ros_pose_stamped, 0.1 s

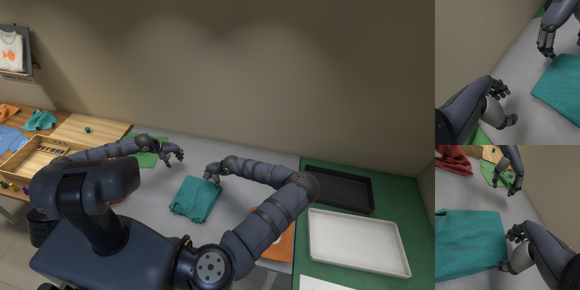R 524 -77 80, -11 3 -99, 67 74 -5, 53, tips 15 14 125, 21 81 126, 4 83 125, -13 84 122, -27 83 111. L 576 128 95, -3 -7 -100, -87 50 -1, 46, tips 15 -17 124, 21 -77 125, 3 -78 125, -13 -78 121, -27 -80 109. Base. Camera -108 -300 1020, 66 20 -72, 28 -96 -2
right_pose: {position: {x: 0.5241, y: -0.0774, z: 0.0799}, orientation: {x: -0.358, y: -0.932, z: 0.006, w: 0.059}}
right_gripper: {position: 0.0533}
right_thumb: {thumb_x: 0.0151, thumb_y: 0.0137, thumb_z: 0.1247}
right_index: {index_x: 0.0206, index_y: 0.0814, index_z: 0.1255}
right_middle: {middle_x: 0.0044, middle_y: 0.0826, middle_z: 0.1255}
right_ring: {ring_x: -0.0127, ring_y: 0.0837, ring_z: 0.1219}
right_little: {little_x: -0.0270, little_y: 0.0833, little_z: 0.1108}
left_pose: {position: {x: 0.5764, y: 0.1277, z: 0.0946}, orientation: {x: 0.499, y: -0.866, z: 0.022, w: 0.031}}
left_gripper: {position: 0.0460}
left_thumb: {thumb_x: 0.0150, thumb_y: -0.0166, thumb_z: 0.1243}
left_index: {index_x: 0.0210, index_y: -0.0774, index_z: 0.1252}
left_middle: {middle_x: 0.0035, middle_y: -0.0778, middle_z: 0.1253}
left_ring: {ring_x: -0.0130, ring_y: -0.0780, ring_z: 0.1213}
left_little: {little_x: -0.0275, little_y: -0.0799, little_z: 0.1094}
base: {forward: 0.0000, left: 0.0000, turn_left: 0.000}

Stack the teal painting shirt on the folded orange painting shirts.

right_pose: {position: {x: 0.5277, y: -0.0799, z: 0.0768}, orientation: {x: -0.410, y: -0.910, z: 0.003, w: 0.064}}
right_gripper: {position: 0.0523}
right_thumb: {thumb_x: 0.0151, thumb_y: 0.0117, thumb_z: 0.1247}
right_index: {index_x: 0.0216, index_y: 0.0814, index_z: 0.1255}
right_middle: {middle_x: 0.0044, middle_y: 0.0808, middle_z: 0.1255}
right_ring: {ring_x: -0.0127, ring_y: 0.0817, ring_z: 0.1219}
right_little: {little_x: -0.0280, little_y: 0.0853, little_z: 0.1098}
left_pose: {position: {x: 0.5745, y: 0.1147, z: 0.0874}, orientation: {x: 0.503, y: -0.863, z: 0.019, w: 0.040}}
left_gripper: {position: 0.0463}
left_thumb: {thumb_x: 0.0151, thumb_y: -0.0169, thumb_z: 0.1243}
left_index: {index_x: 0.0210, index_y: -0.0775, index_z: 0.1252}
left_middle: {middle_x: 0.0035, middle_y: -0.0774, middle_z: 0.1252}
left_ring: {ring_x: -0.0129, ring_y: -0.0782, ring_z: 0.1213}
left_little: {little_x: -0.0275, little_y: -0.0796, little_z: 0.1093}
base: {forward: -0.0001, left: 0.0000, turn_left: 0.000}
